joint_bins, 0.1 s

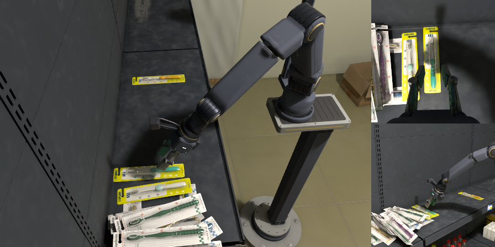R joints -48 28 -22 105 -21 21 49, 587 210 61, 55 -1 -83, 0 -100 1, 39. Camera 562 737 769, -6 -68 -73, -100 9 0

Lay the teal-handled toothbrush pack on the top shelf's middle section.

133 135 131 123 130 125 126 102
